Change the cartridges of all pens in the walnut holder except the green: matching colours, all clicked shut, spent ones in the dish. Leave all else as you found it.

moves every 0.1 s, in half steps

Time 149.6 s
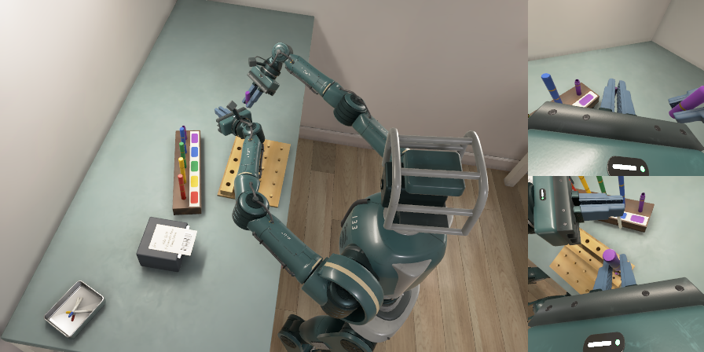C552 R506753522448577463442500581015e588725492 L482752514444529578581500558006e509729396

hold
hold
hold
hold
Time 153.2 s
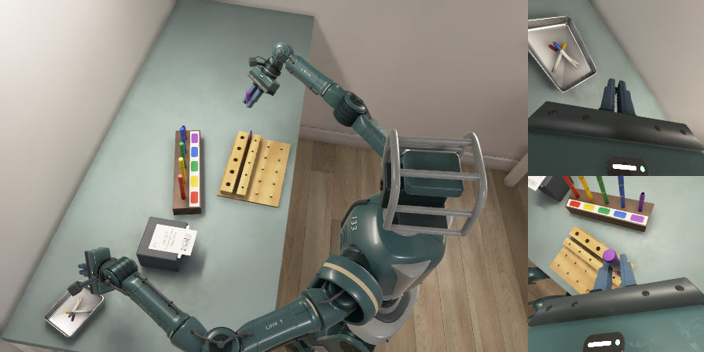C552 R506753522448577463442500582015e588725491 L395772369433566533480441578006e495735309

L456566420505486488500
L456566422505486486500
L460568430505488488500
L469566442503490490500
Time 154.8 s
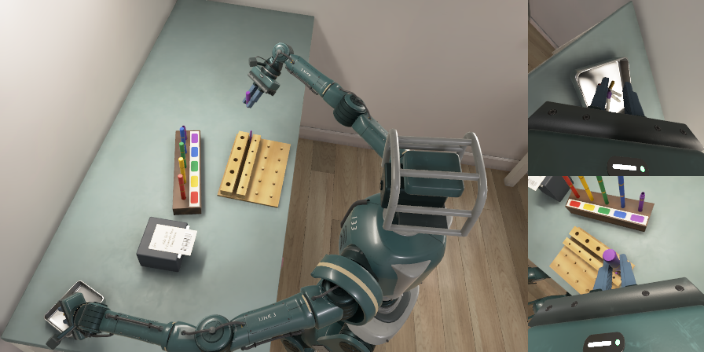C552 R506753522448577463442500582015e588725491 L383794348437573528463441571026e491744318

hold
hold
hold
L500498502
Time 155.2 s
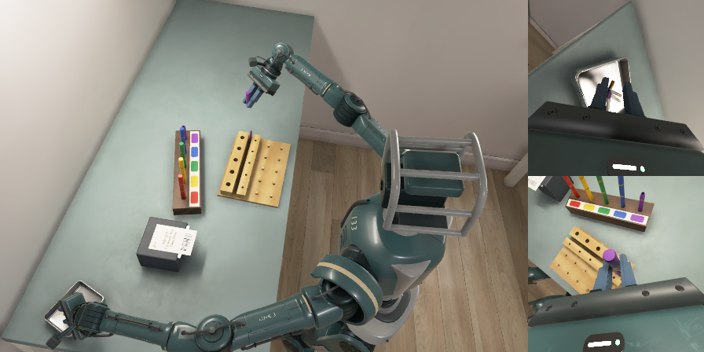C552 R506753522448577463442500582015e588725491 L383794348437573528463441571026e491744318

L500486502
L504470506498502502500
L515446521498506504500e508468470
L526430537498510506500
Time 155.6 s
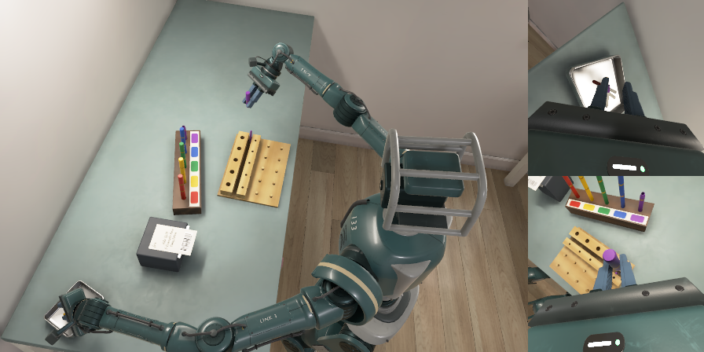C552 R506753522448577463442500582015e588725491 L385788350437572528465441573026e492741315

L537424550496512506500
L541426558496514508500
L543428562496516508500
L541434558496516508500
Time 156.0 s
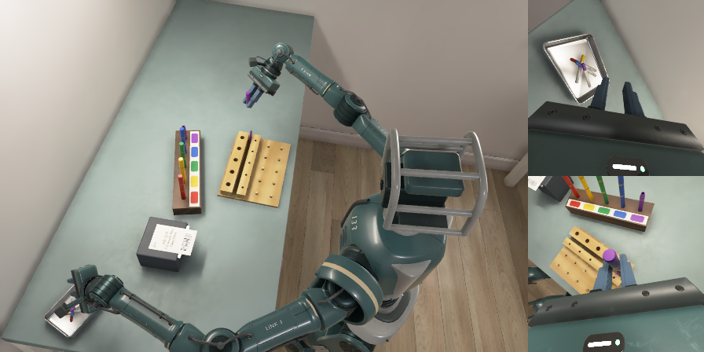C552 R506753522448577463442500582015e588725492 L393772362436569533476441577026e495735308

L532450544498512506500
L522468529500508504500
L509484514500504502500
hold
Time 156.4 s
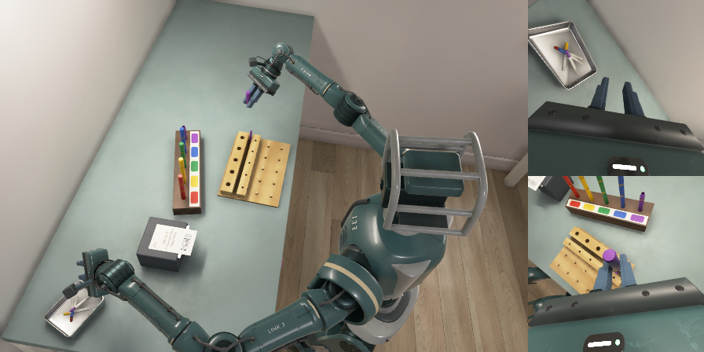C552 R506753522448577463442500582015e588725492 L398764368435567536483441579026e496733306

L500500502
hold
L500498500
L502486502500502500500
L506472508
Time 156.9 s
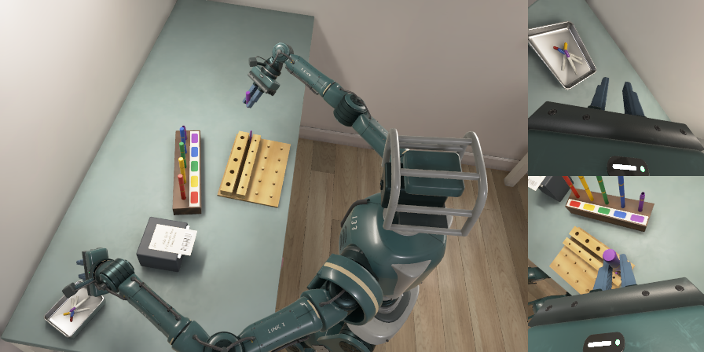C552 R506753522448577463442500582015e588725492 L398763369436567537483441579026e496733306

L519462527498506504500
L533462548496512508500
L550476567497518510500e502492496
L560490583495522512500e504490496
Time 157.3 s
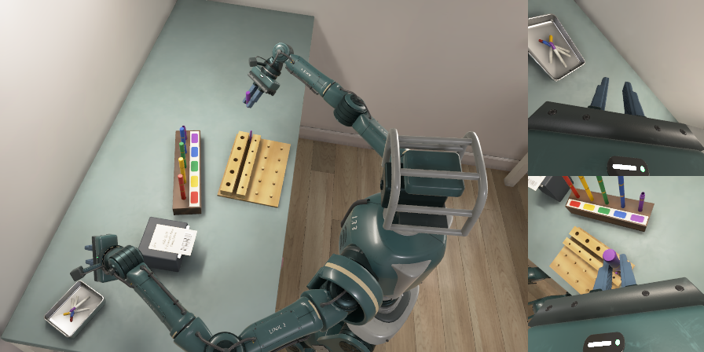C552 R506753522448577463442500582015e588725492 L405756378436565541493442581026e496731306

L565498589495524512500
L567500591495524512500
L567500591495524512500
L567498591495524514500
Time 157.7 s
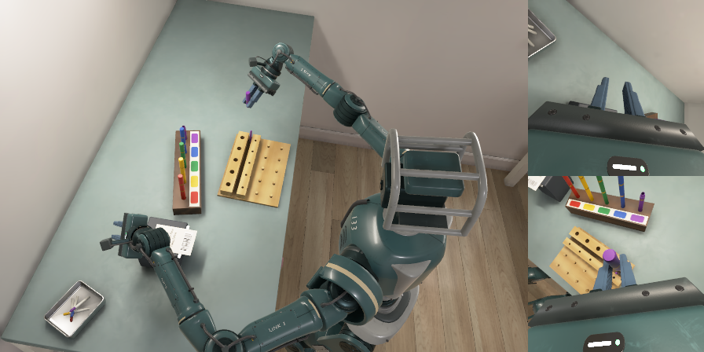C552 R506753522448577463442500582015e588725491 L419756396437561549512446583026e496731307

L567498591495524514500
L567498591495524512500
L567498591495524512500
L567498591497524512500e484492541
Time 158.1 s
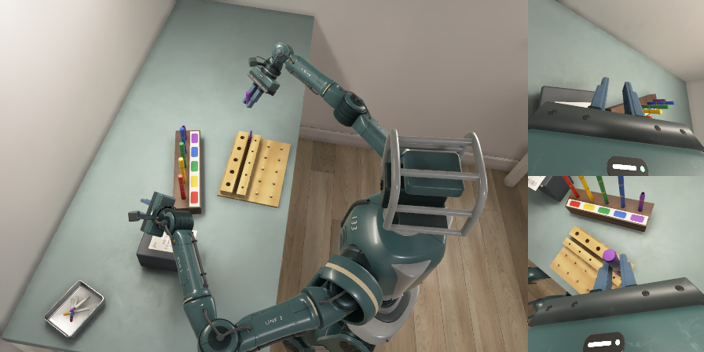C552 R506753522448577463442500582015e588725491 L434755416441556557532451581026e493731313

L567498591497524514500e484490545
L567498589495524514500e485492549
L569500588495524512500e485492557
L569500590495524512500
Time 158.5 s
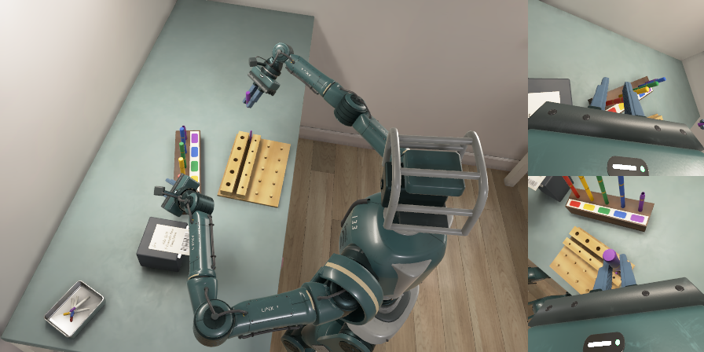C552 R506753522448577463442500582015e588725492 L446755432445553564548457576026e490729324

L569498590495524514500
L567500589495522514500
L567504591495524512500
L569510590495524512500
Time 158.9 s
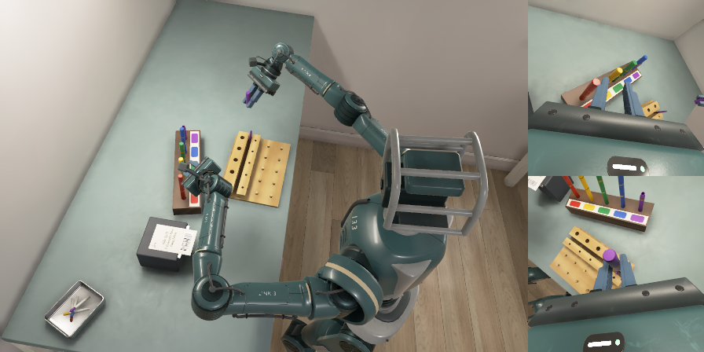C552 R506753522448577463442500582015e588725492 L463755454453551572566467567026e488728338

L569520588495524512500
L567530587497522512500
L567534585497522512500
L567536585495522514500
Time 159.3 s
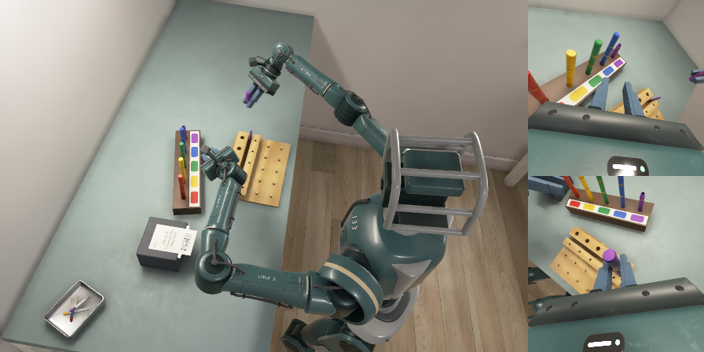C552 R506753522448577463442500582015e588725492 L478761472461549578579476556026e488730354

L567536585495524514500e518504581
L567536585495524512500e522504579
L567536585495522512500
L567536585497522512500
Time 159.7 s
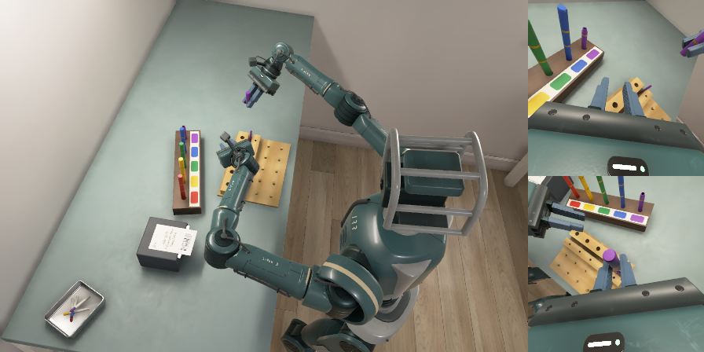C552 R506753522448577463442500582015e588725492 L492768490470549582590486542026e493732372

L566538583495522512500
L566536583495522512500
L566536581495522512500
L560534573497520510500
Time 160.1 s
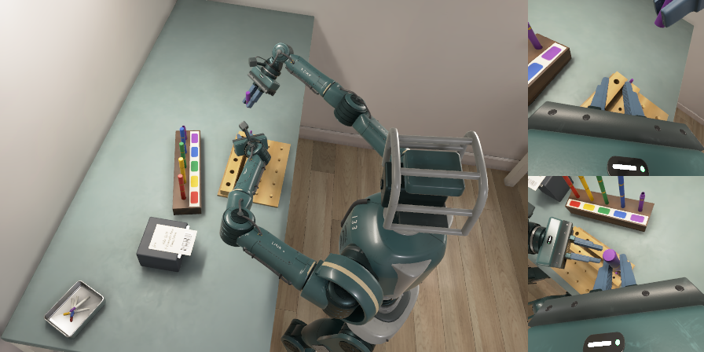C552 R506753522448577463442500582015e588725492 L506776508479550584596496527026e503735389

L543524554496516508500
L526516533498510506500
L511506515
hold
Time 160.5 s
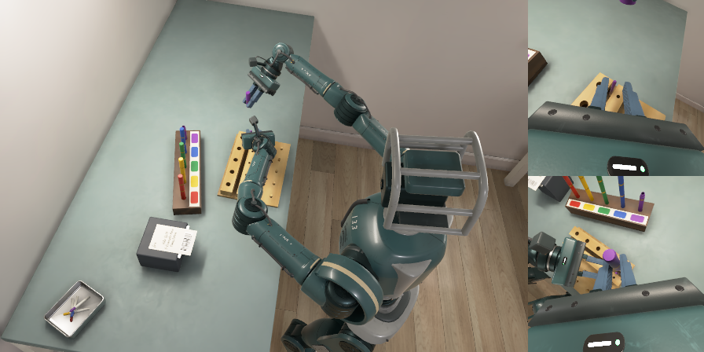C552 R506753522448577463442500582015e588725492 L513780516483550585598501519026e509736397

hold
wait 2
L498502502
L496506506
L495514514
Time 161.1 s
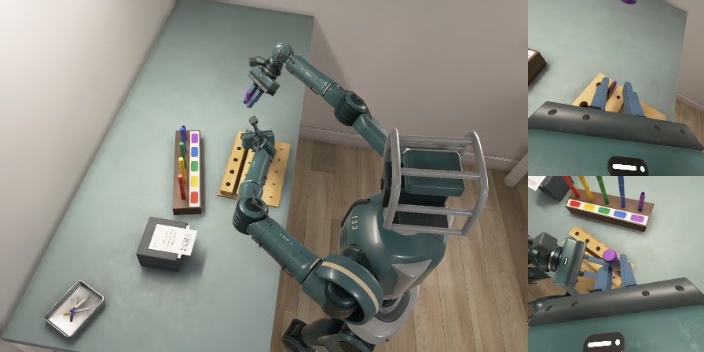C552 R506753522448577463442500582015e588725492 L513781517483550585598501519026e510737397

L495520520
L495520522
L495518522
L497516516
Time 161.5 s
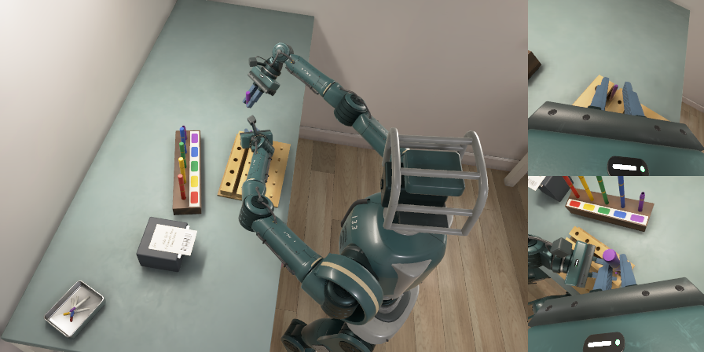C552 R506753522448577463442500582015e588725492 L512785521483550585598501519026e514740401

L499510510
L498504504
L500500502
hold
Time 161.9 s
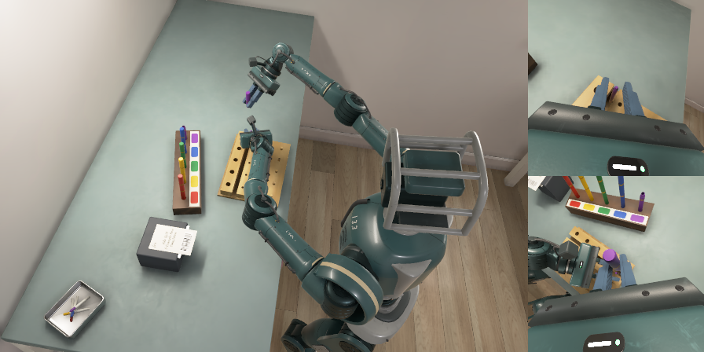C552 R506753522448577463442500582015e588725492 L511786522483550585598501519026e516741402

hold
L500500500
hold
hold
L500500500498500500480
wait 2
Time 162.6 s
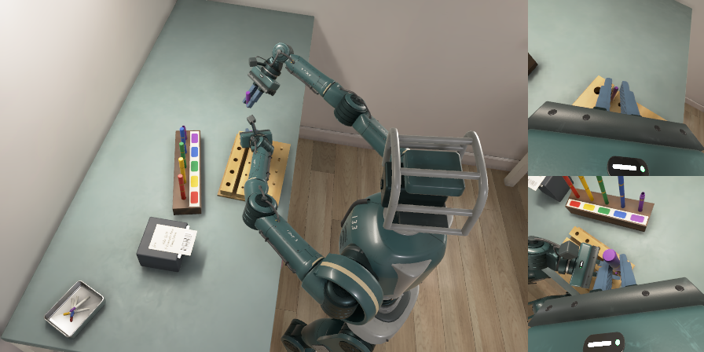C552 R506753522448577463442500582015e588725492 L511786522483551584598501519012e516740403

hold
hold
hold
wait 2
L500490500
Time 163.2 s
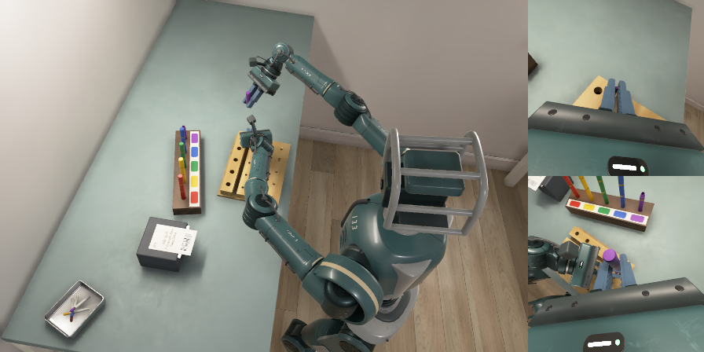C552 R506753522448577463442500582015e588725492 L511786522483551584598501519006e516740403

L500478500
L500462500
L500452500
L500456500
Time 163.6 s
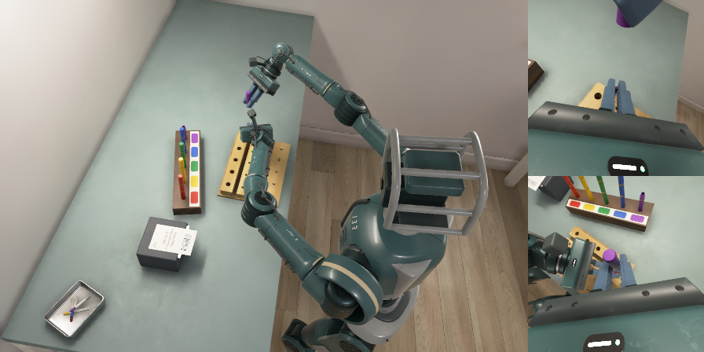C552 R506753522448577463442500582015e588725492 L511777522483551584598501519006e515736402

L500470500
L500486500
hold
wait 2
B500499501
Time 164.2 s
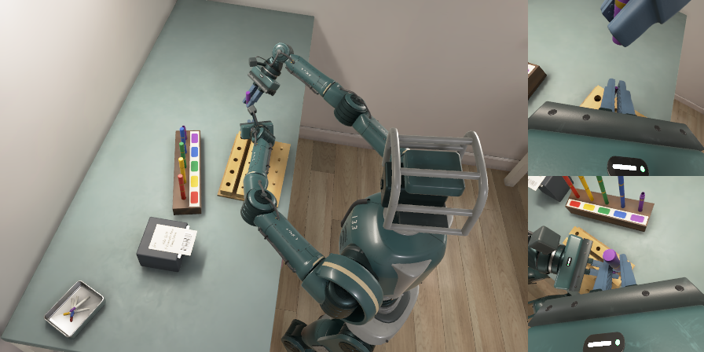C552 R506753522448577463442500582015e588725492 L511775522483551584598501519006e515734402

B501496504
B503491508
B504487512
B506483516
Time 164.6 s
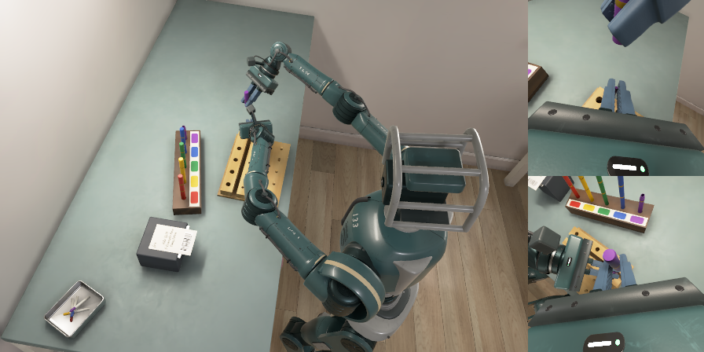C552 R504753523448577462440500580015e587725495 L510775523481551584598501521006e516734403

B507479520
B508475524
B509471527
B510468529
